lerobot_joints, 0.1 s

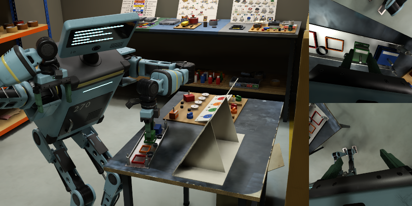R joints 168 69 -88 123 -52 115 -118, 342 -323 278, 0 0 -100, 0 -100 0, 110. L joints 124 24 -85 112 -90 95 115, 446 56 46, 0 0 -100, -47 88 1, 39. Torso joints 264. Base. Camera 1480 -999 776, -64 67 -37, 74 67 -4
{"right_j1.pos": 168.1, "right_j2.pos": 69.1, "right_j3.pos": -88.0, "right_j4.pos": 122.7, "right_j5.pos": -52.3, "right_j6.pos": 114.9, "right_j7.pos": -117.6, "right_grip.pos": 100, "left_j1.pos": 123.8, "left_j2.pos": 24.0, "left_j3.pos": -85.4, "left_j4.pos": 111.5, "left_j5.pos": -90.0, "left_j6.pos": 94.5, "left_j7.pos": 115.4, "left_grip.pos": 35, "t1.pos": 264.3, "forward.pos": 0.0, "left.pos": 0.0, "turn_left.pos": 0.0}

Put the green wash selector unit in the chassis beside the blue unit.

{"right_j1.pos": 168.1, "right_j2.pos": 69.2, "right_j3.pos": -88.0, "right_j4.pos": 122.7, "right_j5.pos": -52.2, "right_j6.pos": 114.9, "right_j7.pos": -117.6, "right_grip.pos": 100, "left_j1.pos": 123.4, "left_j2.pos": 24.1, "left_j3.pos": -85.6, "left_j4.pos": 111.8, "left_j5.pos": -90.5, "left_j6.pos": 94.2, "left_j7.pos": 115.5, "left_grip.pos": 27, "t1.pos": 264.3, "forward.pos": 0.0, "left.pos": -0.1, "turn_left.pos": 0.0}
